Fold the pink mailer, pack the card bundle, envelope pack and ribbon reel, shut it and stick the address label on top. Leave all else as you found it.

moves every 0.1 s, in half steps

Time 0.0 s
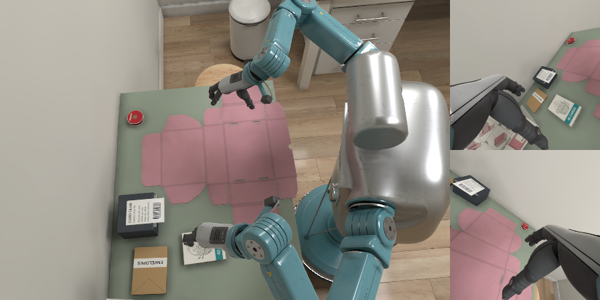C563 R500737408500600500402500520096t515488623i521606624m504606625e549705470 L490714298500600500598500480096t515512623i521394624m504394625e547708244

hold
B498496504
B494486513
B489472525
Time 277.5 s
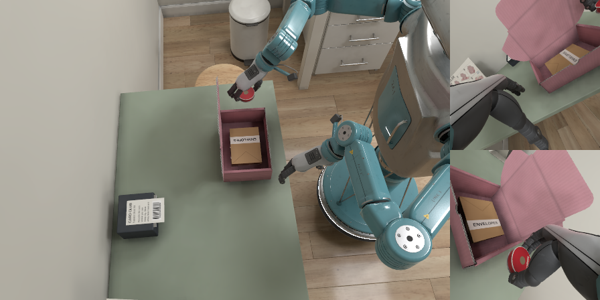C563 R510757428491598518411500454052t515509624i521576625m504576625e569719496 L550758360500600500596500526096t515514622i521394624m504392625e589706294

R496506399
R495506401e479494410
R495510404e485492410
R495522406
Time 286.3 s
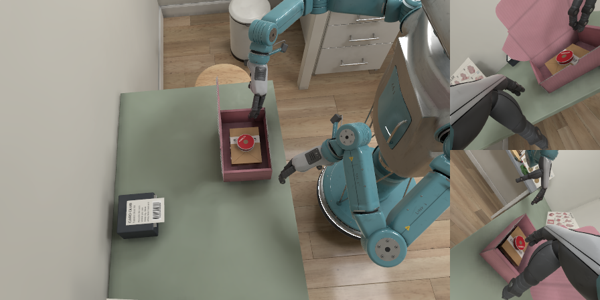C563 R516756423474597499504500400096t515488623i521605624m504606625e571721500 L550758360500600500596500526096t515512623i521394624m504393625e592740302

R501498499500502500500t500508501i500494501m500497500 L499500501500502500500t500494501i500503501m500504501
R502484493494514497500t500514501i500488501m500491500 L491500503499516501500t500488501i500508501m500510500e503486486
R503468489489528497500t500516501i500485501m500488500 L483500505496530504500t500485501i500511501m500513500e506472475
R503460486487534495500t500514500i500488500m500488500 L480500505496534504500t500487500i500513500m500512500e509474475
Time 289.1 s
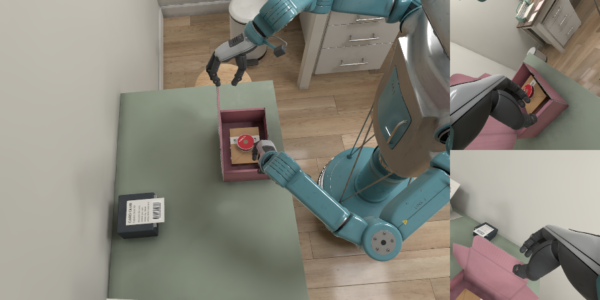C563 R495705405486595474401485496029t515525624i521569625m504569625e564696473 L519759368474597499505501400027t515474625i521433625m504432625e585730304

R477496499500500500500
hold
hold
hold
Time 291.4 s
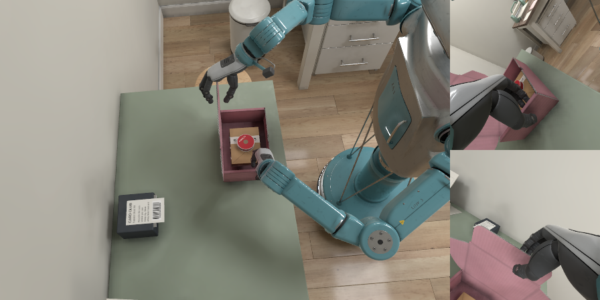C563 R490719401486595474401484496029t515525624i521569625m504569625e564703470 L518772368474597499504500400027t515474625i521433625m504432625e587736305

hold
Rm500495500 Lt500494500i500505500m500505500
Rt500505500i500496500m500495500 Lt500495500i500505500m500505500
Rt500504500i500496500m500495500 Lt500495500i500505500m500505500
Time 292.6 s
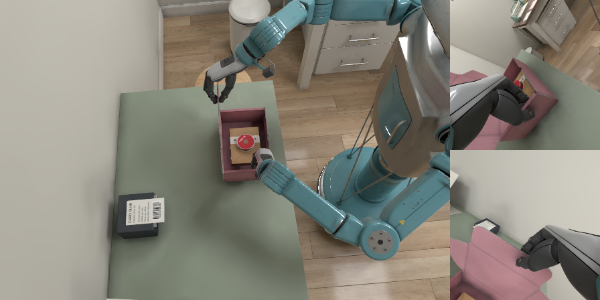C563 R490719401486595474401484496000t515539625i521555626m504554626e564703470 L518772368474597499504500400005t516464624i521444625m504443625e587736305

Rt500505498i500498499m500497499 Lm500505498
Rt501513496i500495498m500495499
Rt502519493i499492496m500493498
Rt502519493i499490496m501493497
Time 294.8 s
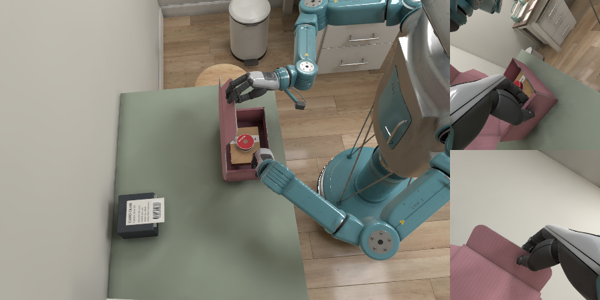C563 R500723401419550471448415498000t516543624i521556626m503554626e569728488 L518772368474597499504501400005t516463624i521444625m504443625e587736305

R514522500499500537500
R514524500500502535500
R514528500500502535500t503529485m502485492
R513534499500502535500e512534489
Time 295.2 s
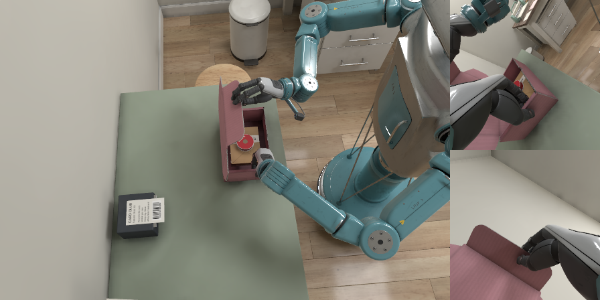C563 R504726401408524470475403499000t516544624i521556626m503554626e572737488 L518772368474597499504501400005t516463624i521444626m504443625e587736305

R510542499499500531500e510530485
R504550499499500523500e510528485
R496550498501500513500e508522485
R493536498t502529485m500484490
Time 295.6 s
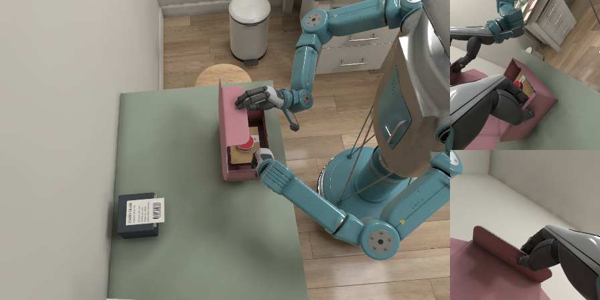C563 R506733402405506469494400500000t516543624i521554625m505555626e574742485 L518772368474597499504500400005t516463624i521444625m504443625e587736305

hold
Rt503531484i498481490
hold
Rt504525489i499486493m503488494
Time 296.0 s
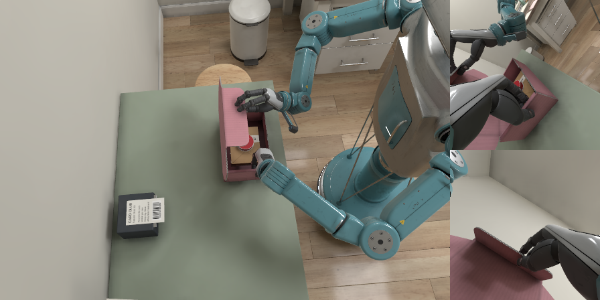C563 R506734401405505469494400500000t514541624i522553625m501554625e574742485 L518772368474597499504501400005t516463624i521444626m504443625e587736305

R496514501502502493500t501509497i499495498m501496498
R497520500500502489500t500499500i499501500m500501500
R497522500500502489500i499501500m499501500
R497520500500502489500t500498500i500502500m500501500
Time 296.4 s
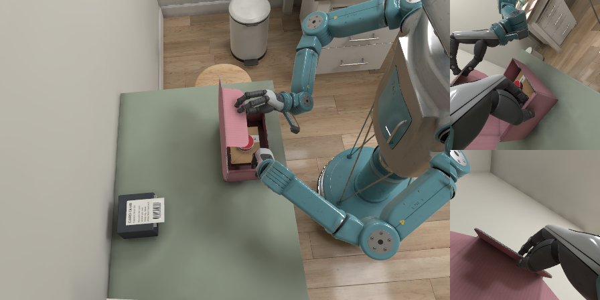C563 R507737401405511470489401500003t514539625i521556625m501559626e574743485 L518772368474597499504501400005t516463624i521444626m504443625e587736305

R497518500500500489500i500501500m500500499
R497520500500500489500t500494499i500504499m501502498
R496518501500502489500t501487499i500511499m501507498
R493516501502502490500t501485499i499516499m502509498
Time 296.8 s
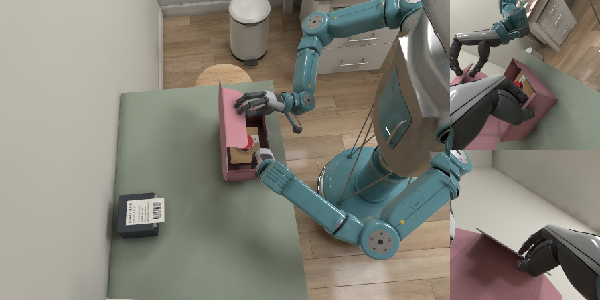C563 R507739401406516470483401500014t514534624i522561625m501566626e575744486 L518772368474597499504501400005t516463624i521444626m504443625e587736305

R492516500502500490500t501490500i499515499m504506497
R492516500500500492500i499510500
R493514501500502492500i500502500m504497498
R492514500500502492500t500501500i500496501m502494499
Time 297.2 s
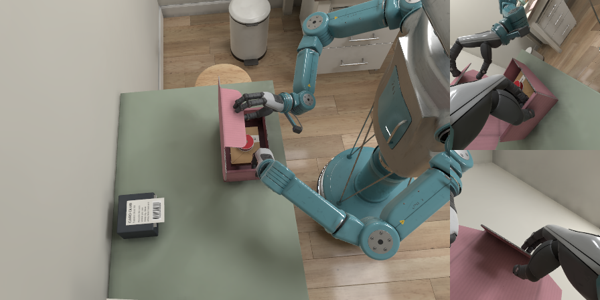C563 R506741401407521470478402499037t515524624i521576624m505577624e575744486 L518772368474597499504500400005t516463624i521444626m504443625e587736305

Ri500493501m501492499
R494510500i500493500m501490499
Ri500494500m500489499
Ri501495500m500489499
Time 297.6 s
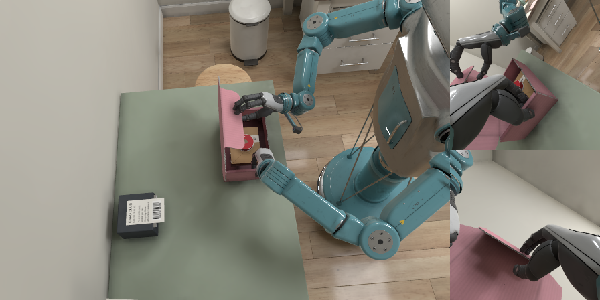C563 R506742401407522470477403500031t515525624i521570625m506574625e575745485 L518772368474597499504501400005t516463624i521444626m504443625e587736305

Rm499490499
Ri500499500m499490498
Ri500501500
Rm499491498
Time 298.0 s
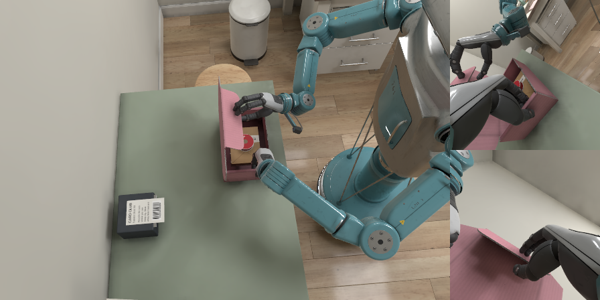C563 R506742401407522470477403500028t515525624i521567625m505570626e575745485 L518772368474597499504501400005t516463624i521444626m504443625e587736305

Rm499491498
Ri500501500
hold
hold
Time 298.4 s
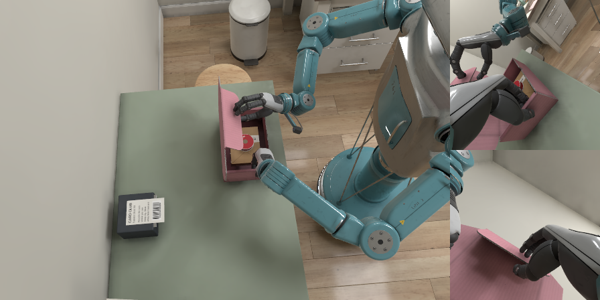C563 R506742401407522470477403499027t515525624i521568625m505567625e575745485 L518772368474597499504501400005t516463624i521444626m504443625e587736305

R497502503502500496500m499494498 Lt502485495
R508486503502502482500m499495498 Lt501493498i500505498m500503499
R525466504501502469500e492476521 Lt500501500i500499500m500499500
R551458502501500466500m500498499e491472522
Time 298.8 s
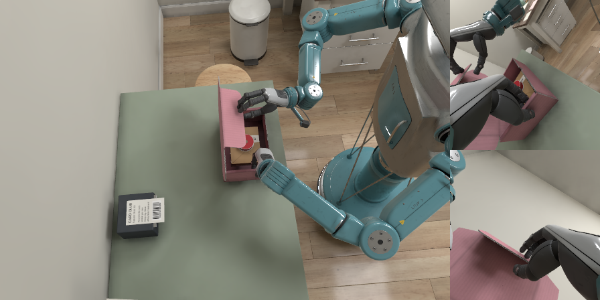C563 R510738401412536470463407499026t515525624i521569625m504565624e574742488 L518772368474597499504501400007t516465624i521443626m504443625e587736305

R565460508500498470500e496478523 Lt500501500i500498500m500498500
R553478536495490474500m500501500e512484554 Lt500502500i500498500m500498500
R530496565488482476500m500502501e530482590 Lt500503500i500497500m500497500
R519506578485478475500m500504501e546476608 Lt500509500i500490500m500491500
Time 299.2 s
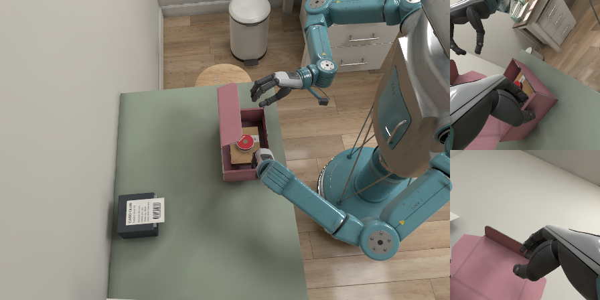C563 R520735410424551460445417499026t515526624i521569625m504565624e577738500 L518772368474597499504501400012t515467624i521440626m504440625e587736305

R516506578484478477500m500504501e556470607 Lm500491500
R513506575482478475500e562466598
R509508571482480475500e564466586 L500494500
R494506561481484474500e552468564 L499456496499500501500
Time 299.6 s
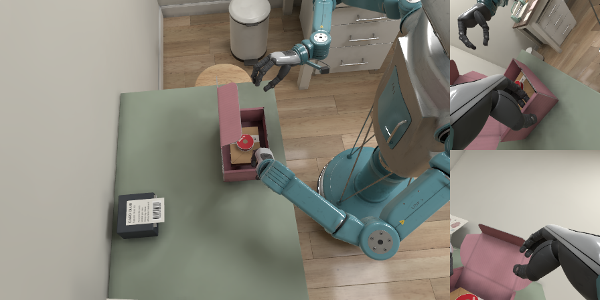C563 R523737426441557443431428499028t515526624i521569625m504569625e589731521 L518771368474597499504500400028t515474624i521431626m504432625e587736305

R480504549480488472500e535472541 L500416489500498503500
R468502539477494472500e519476523 L500416467504494504500
R459502530477498472500 L497436448508490503500
R454502524477498472500 L492458453516484496500
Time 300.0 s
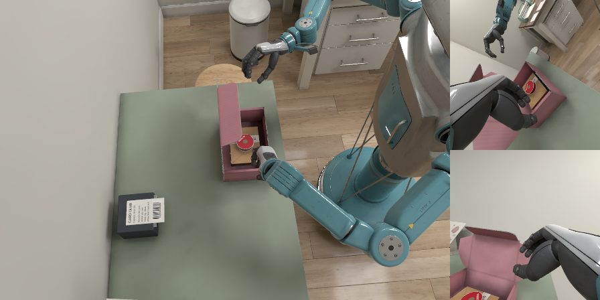C563 R516737433457557431417445506028t515526624i521569625m504569625e594726528 L518754360472596502510505401028t515474624i521431626m504432625e588729300

R454502524477498472500 L487476468520478489500
R452504525477500472500 L484486480523476484500
R454504524477500472500 L485488484523476484500e504498493
R455502523477498472500 L485488487523476484500
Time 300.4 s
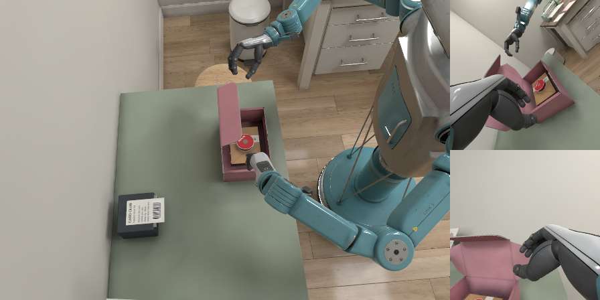C563 R508737437468553422408463513028t515526624i521569625m504569625e592722527 L516751356480597513526518405028t515474624i521431626m504432625e590729298

R455502523477498472500 L483488488523476484500
R455504523477500470500 L485490490525476482500
R454504521477500470500 L485494490523476481500
R455504520477498472500 L486494488522476482500
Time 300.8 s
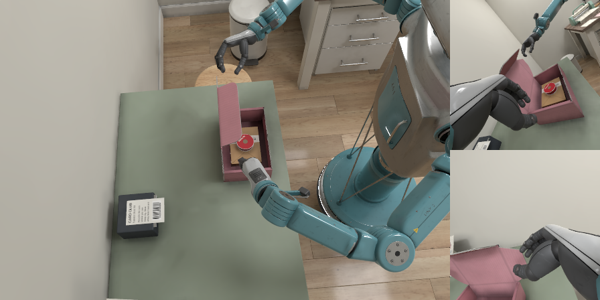C563 R497738441481543412402489516028t515526624i521569625m504569625e587712525 L512749354490595529548530418028t515474624i521431626m504432625e591730298

R458502520480500475500 L488492490522478485500
R471500519488502484500 L486492488522478485500
R488500511 L488492490522478482500
L486494491522476482500
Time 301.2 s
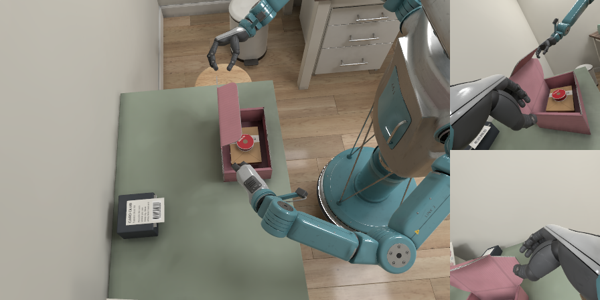C563 R493738444485537408401500517028t515526624i521569625m504569625e582697519 L510747352496590544565536433028t515474624i521431626m504432625e592731297

L486492491523476484500
L486492488523476484500
L486494488522476482500
L488492490523478484500
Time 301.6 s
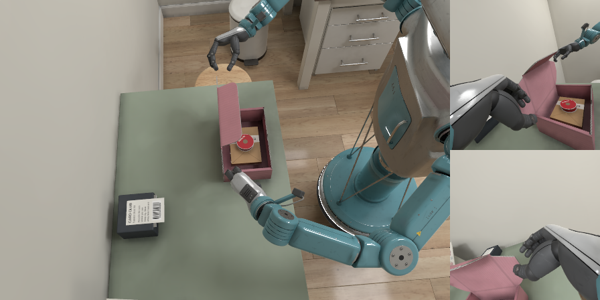C563 R493738444484538409401500517028t515526624i521569625m504569625e583698519 L507745351497582558580537452028t515474624i521431626m504432625e593733296

L488492490525478482500
L488494490523476481500
L486494491522476482500e513500491
L489494491523476484500e513498488
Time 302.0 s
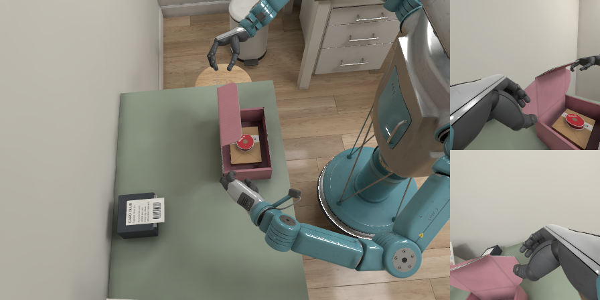C563 R493738444484538409401500517028t515526624i521569625m504569625e583698519 L504743349496570571591532474028t515474624i521431626m504432625e595734295

L489494491523476484500
L489494491523476484500
L488494490522476482500
L488494490523476481500
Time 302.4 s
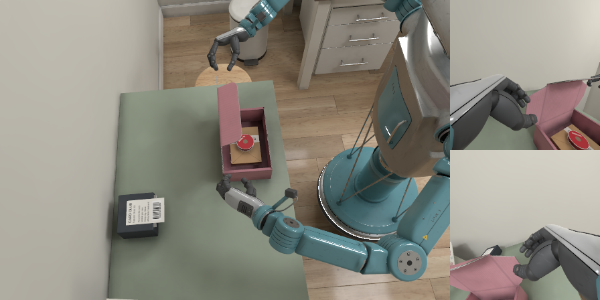C563 R493738444484538409401500517028t515526624i521569625m504569625e583698519 L501741347490558581597522496028t515474624i521431626m504432625e598734293

L489494491525478482500
L490494493523478484500
L489494491522476482500
L489492491522476482500
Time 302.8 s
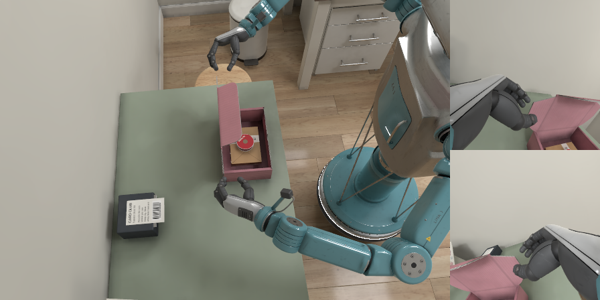C563 R493738444484538409401500517028t515526624i521569625m504569625e583698519 L499739345482545588598508516028t515474624i521431626m504432625e600733291

L490492493523476484500
L493494496517484489500
hold
hold
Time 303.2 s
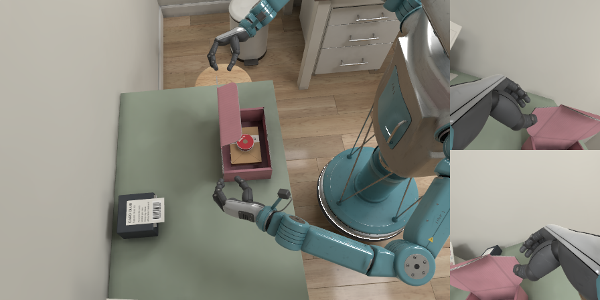C563 R493738444484538409401500517028t515526624i521569625m504569625e583698519 L497738345477537590597500525028t515474624i521431626m504432625e602732290

hold
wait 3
R493506484 L494508517
R487514468 L489514532500498500500
R484518463500498500500 L486516541
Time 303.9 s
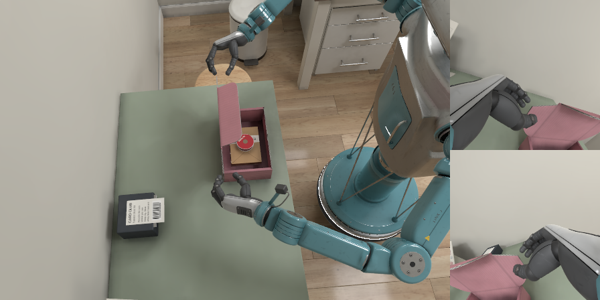C563 R491740440485538409401500516028t515526624i521569625m504569625e581700517 L496740349476537590597500526028t515474624i521431626m504432625e600733291

R486516464 L487516539
R487516463 L487516539
R487516466 L487514536500498500500
R491510478 L491508522
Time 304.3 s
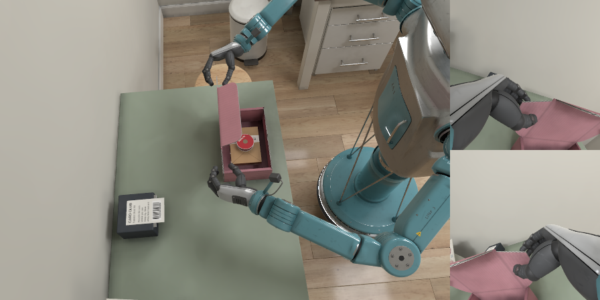C563 R488743432486538408401500515028t515526624i521569625m504569625e577705512 L493743357475537590596500526028t515474624i521431626m504432625e596735295

R496502493500500500500
hold
hold
Rt500502500i500497500m500498500 Lt500496500i500504500m500503500
